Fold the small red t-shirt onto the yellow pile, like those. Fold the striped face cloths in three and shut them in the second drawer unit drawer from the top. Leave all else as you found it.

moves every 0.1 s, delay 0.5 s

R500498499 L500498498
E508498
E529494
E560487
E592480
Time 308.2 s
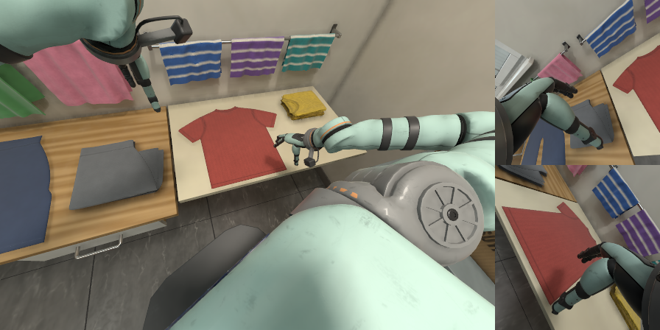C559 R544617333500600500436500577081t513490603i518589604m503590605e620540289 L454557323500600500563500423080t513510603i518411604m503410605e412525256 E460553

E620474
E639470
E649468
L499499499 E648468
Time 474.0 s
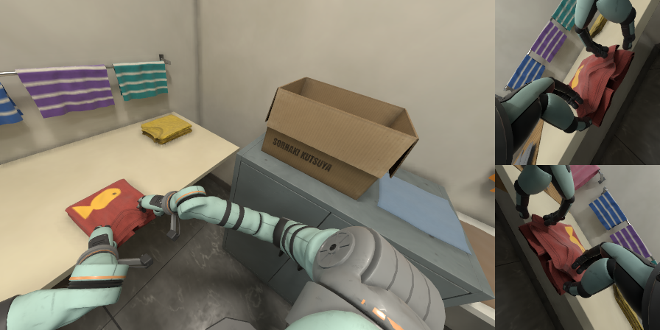C540 R440628320469593518407466516027t513520604i518559605m503559605e546616309 L425629293469593518558534426026t513480604i518441605m504441605e401581214 E453532

hold
R502499499500500503500t500495500i500505500m500505500 L502499498503499501500t500505500i500495500m500495500
R504499499499499505500t500490500i500510500m500511500 L504499497505498502500t500511500i500489500m500489500
R506500498499498508500t500485500i500515500m500515500 L505499497507498504500t500516500i500484500m500484500
R507501498499498511500t500483500i500517500m500517500 L506500497510497505500t500518500i500483500m500483500
R507502499498498512500t500487500 L506501497511496506500
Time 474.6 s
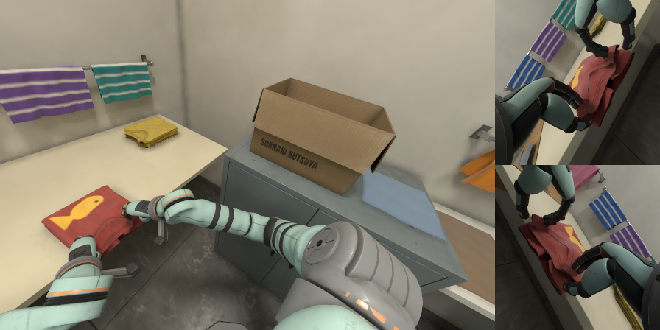C540 R438628318468593518407466513027t513520604i518559605m503559605e544616310 L423629292468593517559534427026t513480604i518441605m504441605e402581212 E451531

R506502499498497512500m500507500 L506502497511496506500t500507500
R505503499499497512500 L505503497511496506500e509514500
R505503500499498512500 L503503497510496506500
R504503500498498512500 L503502498510497506500
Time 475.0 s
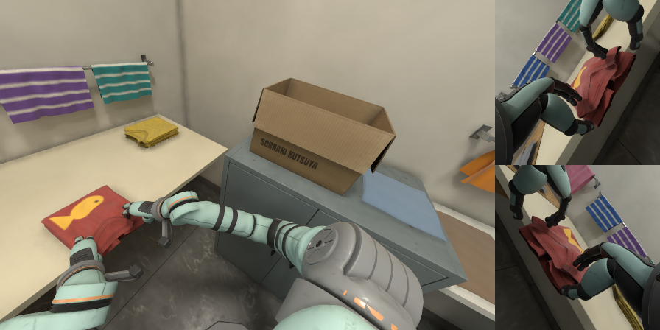C540 R440628318459590516410457512050t513508604i518571606m503571605e551618308 L424629291464590524560542432052t513492604i518428605m503428605e404587211 E451531

R503504499498498512500 L502503498510496507500
R502505499499498512500 L502505499509496508500
R502505500501498511500 L501505499507496508500
R501503500501499507500 L501502499504498505500
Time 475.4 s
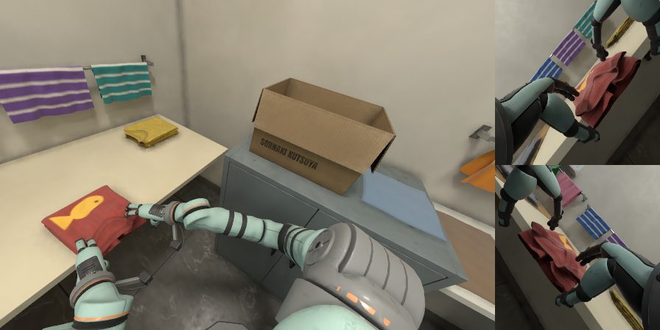C540 R442630318443582512419442510070t513498604i518580606m503581605e558618305 L426630291454581536559558444070t512502604i518420605m503420605e408594210 E451531

hold
hold
hold
hold
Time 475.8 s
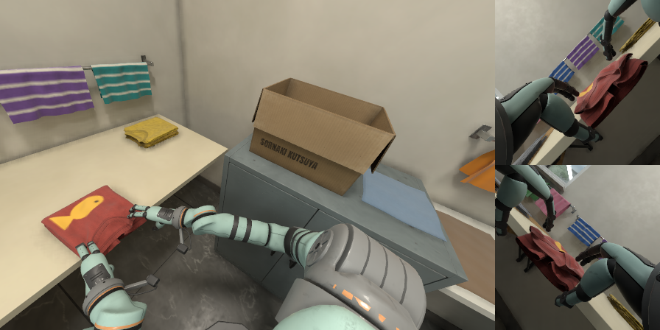C540 R442632318429570508430429509070t513498604i518580606m503581605e562618304 L426632291444570544555571456070t512502604i518419605m503419605e413600210 E451531

hold
hold
L501499500
hold
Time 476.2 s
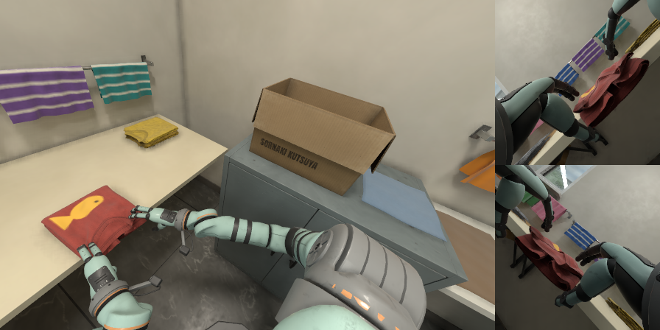C540 R442632318426567509433426508070t513498604i518580606m503581605e562618304 L427633291442568545554573459070t512502604i518419605m503419605e414601210 E451531

R501498499 L500498499
hold
R500499499 L500499499501499501500
R500503499501499505500 L500503499503498505500
R500506500501499510500 L501507499505496508500e514514499
R501508500501499511500 L501508500507496509500e518517499
R501508500501499511500 L500508500507496510500e518516499
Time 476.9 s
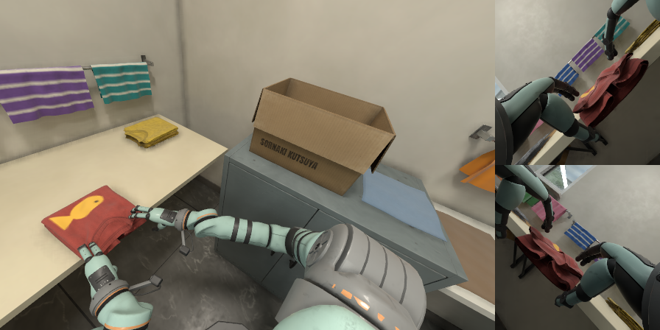C540 R442632318426567509433426508070t513498604i518580606m503581605e563618304 L427633291442568545554573459070t512502604i518419605m503419605e414601210 E451531

R500508500501499512500 L500508499507496510500e519516499
R499507501501498512500 L500507499507496510500e520515499
R499505501502498511500 L499505500506496510500e520513500
R499503500502499511500 L498503501506496509500
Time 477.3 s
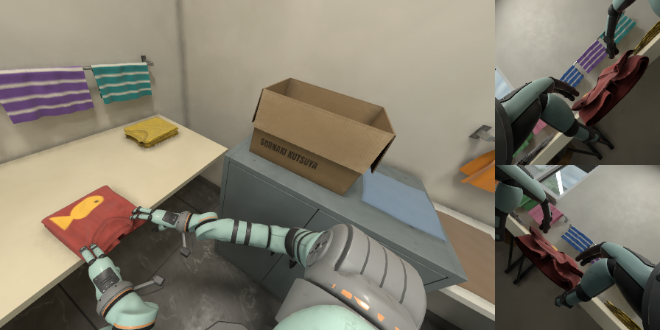C540 R442635318419558508442419506070t513498604i518580606m503581605e562618304 L426635291433558546548581467070t512502604i518419605m503419605e419606210 E451531

R493500501501499509500 L494501502505496507500
R488499502500499506500 L490499504503497505500
R486499502500499503500 L488499505502498503500
R486498502500499502500 L489499505502499502500
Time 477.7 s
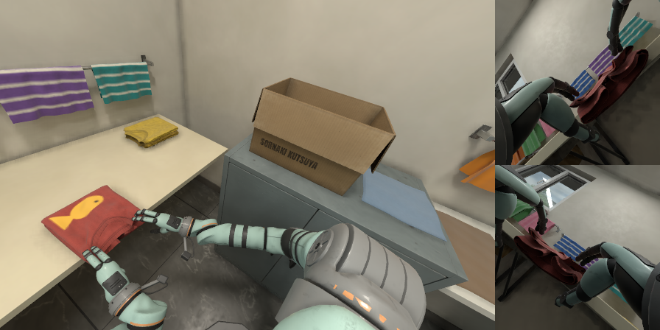C540 R442638319410543507457410503070t513498604i518580606m503581605e559619304 L426638291422542546536591478070t512502604i518419605m503419605e428613210 E451531

R488498501500500502500 L491498504
R492498500 L494498503500500501500
R496498500501500501500
hold
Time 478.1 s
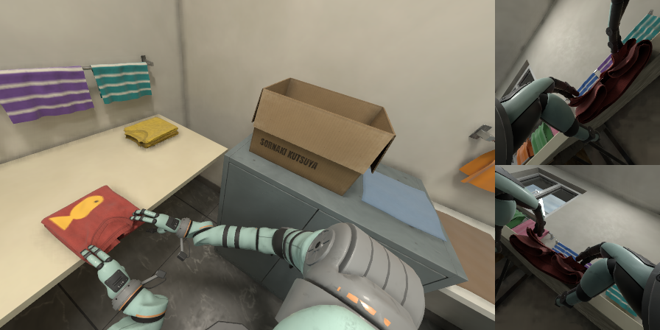C540 R437638320406533506467406502070t513498604i518580606m503581605e552620304 L422639293417533544529594485070t512502604i518419605m503419605e432614212 E451531

R500498499500500500500 L500498499
hold
hold
hold
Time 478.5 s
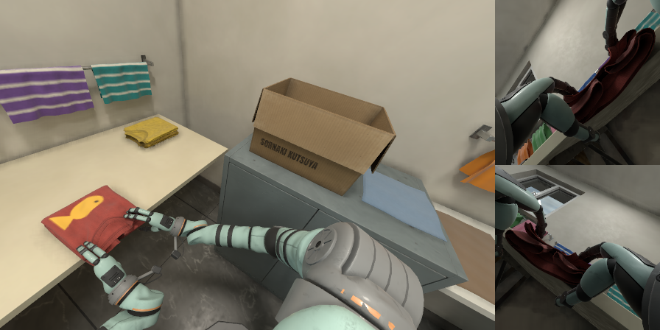C540 R433638321405531506469405502070t513498604i518580606m503581605e547620305 L419639295416531544527595485070t512502604i518419605m503419605e432613213 E451531

R500497499500500497500t500503500i500499500m500498500 L499497499499499498500t500497500i500502500m500503500
R499495500500500494500t500508500i500493500m500492500 L498495499498499495500t500492500i500508500m500508500
R499495501500500493500t500512500i500489500m500488500 L498494500497500494500t500488500i500512500m500512500
R499495500499500493500t500512500i500489500m500488500 L498494500497500494500t500488500i500512500m500512500
R499495500499500493500t500511500i500489500m500488500 L498495499497500494500t500488500i500512500m500512500
R500495500500500493500t500503500i500496500m500496500 L499495499497500494500t500497500i500501500m500501500
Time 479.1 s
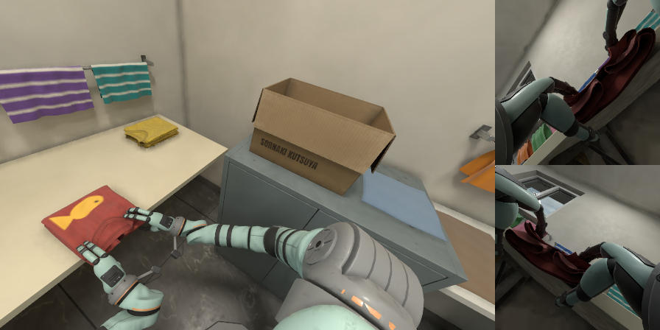C540 R433638321406532506468405502069t513499604i518580606m503581605e548619305 L419639295416533543529595485069t513502604i518420605m503420605e431613213 E451531

R500495499500500493500t500505499i500497499m500498499 L500495499497499494500t500493499i500505499m500502499
R500496499500500493500t501513498i500492499m500495499 L499495499497499494500t501486497i500510498m500505499e494495501
R500496499500500493500t501519496i500488498m500493498 L499496499498500494500t501482496i500513498m500508499
R500496499499500492500t501517496i500488498m500492499 L500496499498500494500t501485497i500511498m500507499
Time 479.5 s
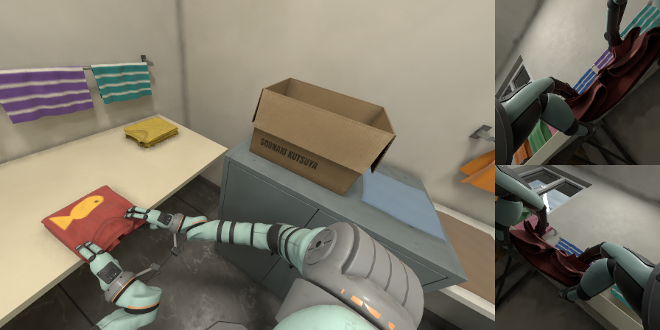C540 R433637322410542505458409503042t513512605i518567606m503566605e550618307 L418637295420542542538591480041t513488605i518434605m504434605e428611212 E451531

R500495499499500493500t501512497i500491498m500493499 L500496499497500494500t501490498i500509498m500506499
R500495499500499493500t500504500i500495499 L500496499497500494500t500496500i500506499m500505500
R499496500500499493500t499495503i500501501m500499501 L500496499497500495500t500501501i500504500
R499497500500500493500t499493502m500499501 L500497499497500495500t499504501i500502500
